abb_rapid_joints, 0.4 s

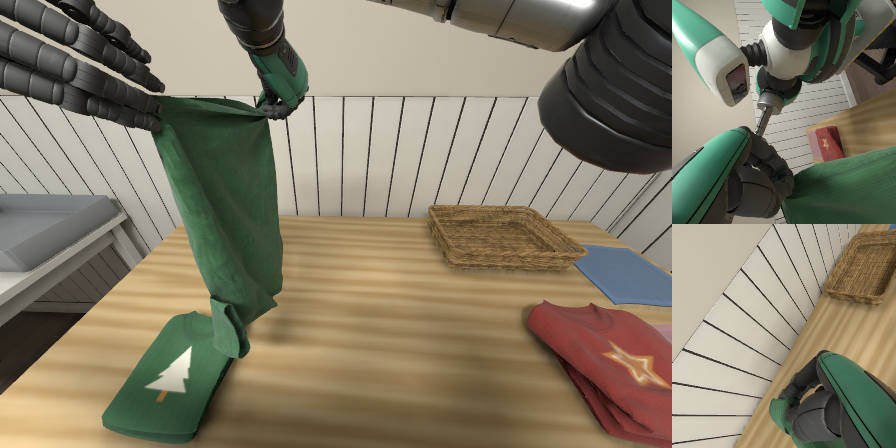R joints 129 -1 -92 63 76 -81 161, 616 123 486, 65 60 -48, 39 -79 -46, 0, tips 5 54 118, 18 47 122, 4 60 128, -12 48 121, -27 51 109. L joints 93 69 -41 106 151 -88 -102, 357 173 495, 47 -66 -59, 81 58 0, 0, tips 17 -49 121, 18 -62 127, 4 -51 124, -13 -49 122, -27 -51 109. Torso joints 256. Base. Head 0 29. Camera 141 0 527, 82 0 -57, 0 -100 0
T_ROB_R: MoveAbsJ [129.1,-0.5,-92.1,63.0,76.4,-81.1,161.5], vmax, fine, tool0;
T_ROB_R: g_MoveTo 0.0;
T_ROB_R: Set_thumb [4.6,53.5,117.8];
T_ROB_R: Set_index [18.1,47.2,122.0];
T_ROB_R: Set_middle [3.6,60.5,128.0];
T_ROB_R: Set_ring [-12.1,47.6,120.7];
T_ROB_R: Set_little [-27.3,51.4,109.4];
T_ROB_L: MoveAbsJ [92.8,69.2,-41.0,106.1,150.9,-88.2,-102.5], vmax, fine, tool0;
T_ROB_L: g_MoveTo 0.0;
T_ROB_L: Set_thumb [17.1,-49.5,120.6];
T_ROB_L: Set_index [17.8,-61.5,127.0];
T_ROB_L: Set_middle [4.1,-51.1,124.2];
T_ROB_L: Set_ring [-12.7,-49.1,121.9];
T_ROB_L: Set_little [-27.1,-50.9,109.0];
Set_torso [256.2];
Set_base [0.0,0.0,0.0];
Set_head [-0.1,28.5];

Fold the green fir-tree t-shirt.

T_ROB_R: MoveAbsJ [126.8,3.0,-93.2,69.6,74.8,-81.2,163.9], vmax, fine, tool0;
T_ROB_R: Set_thumb [18.8,71.2,108.1];
T_ROB_R: Set_index [19.3,37.7,117.5];
T_ROB_R: Set_middle [4.7,45.2,120.1];
T_ROB_R: Set_ring [-12.4,49.0,121.4];
T_ROB_L: MoveAbsJ [88.6,71.5,-41.4,111.5,149.9,-84.8,-104.0], vmax, fine, tool0;
T_ROB_L: Set_thumb [19.3,-71.8,107.3];
T_ROB_L: Set_index [19.9,-36.5,117.2];
T_ROB_L: Set_middle [5.1,-45.5,120.8];
T_ROB_L: Set_ring [-12.7,-49.0,121.9];
T_ROB_L: Set_little [-27.2,-50.8,109.0];
Set_base [0.1,0.0,0.0];
